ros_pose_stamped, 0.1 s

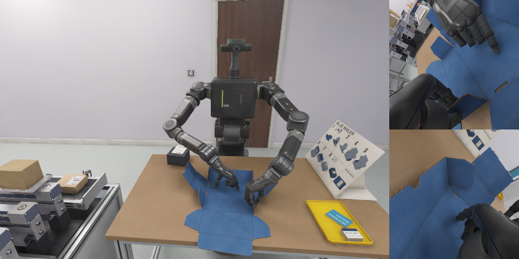R 464 -9 13, 15 1 -99, 1 100 1, 72, tips 15 -14 122, 15 102 125, 6 44 74, -10 40 66, -22 39 60. L 598 111 46, 21 -1 -98, 2 100 0, 0, tips 15 -39 124, 22 -51 125, 3 -51 125, -13 -47 122, -28 -49 109. Base. Camera 1407 0 727, -91 -17 -37, -17 98 -3
right_pose: {position: {x: 0.4636, y: -0.0091, z: 0.0133}, orientation: {x: 0.007, y: 0.997, z: 0.007, w: 0.076}}
right_gripper: {position: 0.0725}
right_thumb: {thumb_x: 0.0153, thumb_y: -0.0145, thumb_z: 0.1217}
right_index: {index_x: 0.0150, index_y: 0.1023, index_z: 0.1247}
right_middle: {middle_x: 0.0061, middle_y: 0.0437, middle_z: 0.0744}
right_ring: {ring_x: -0.0101, ring_y: 0.0404, ring_z: 0.0660}
right_little: {little_x: -0.0216, little_y: 0.0389, little_z: 0.0598}
left_pose: {position: {x: 0.5981, y: 0.1109, z: 0.0455}, orientation: {x: 0.010, y: 0.994, z: -0.002, w: 0.106}}
left_gripper: {position: 0.0000}
left_thumb: {thumb_x: 0.0151, thumb_y: -0.0386, thumb_z: 0.1239}
left_index: {index_x: 0.0216, index_y: -0.0510, index_z: 0.1253}
left_middle: {middle_x: 0.0034, middle_y: -0.0514, middle_z: 0.1253}
left_ring: {ring_x: -0.0125, ring_y: -0.0470, ring_z: 0.1219}
left_little: {little_x: -0.0281, little_y: -0.0491, little_z: 0.1090}
base: {forward: 0.0000, left: 0.0000, turn_left: 0.000}

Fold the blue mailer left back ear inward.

right_pose: {position: {x: 0.4613, y: -0.0143, z: -0.0004}, orientation: {x: 0.007, y: 0.997, z: -0.001, w: 0.073}}
right_gripper: {position: 0.0577}
right_thumb: {thumb_x: 0.0183, thumb_y: -0.0080, thumb_z: 0.1227}
right_index: {index_x: 0.0164, index_y: 0.0909, index_z: 0.1274}
right_middle: {middle_x: 0.0061, middle_y: 0.0436, middle_z: 0.0744}
right_ring: {ring_x: -0.0103, ring_y: 0.0399, ring_z: 0.0658}
right_little: {little_x: -0.0209, little_y: 0.0388, little_z: 0.0590}
left_pose: {position: {x: 0.5987, y: 0.1106, z: 0.0454}, orientation: {x: 0.010, y: 0.994, z: -0.002, w: 0.106}}
left_thumb: {thumb_x: 0.0179, thumb_y: -0.0652, thumb_z: 0.1116}
left_index: {index_x: 0.0196, index_y: -0.0355, index_z: 0.1185}
left_middle: {middle_x: 0.0049, middle_y: -0.0419, middle_z: 0.1205}
left_ring: {ring_x: -0.0125, ring_y: -0.0474, ring_z: 0.1217}
left_little: {little_x: -0.0279, little_y: -0.0496, little_z: 0.1092}
base: {forward: 0.0001, left: -0.0001, turn_left: 0.000}
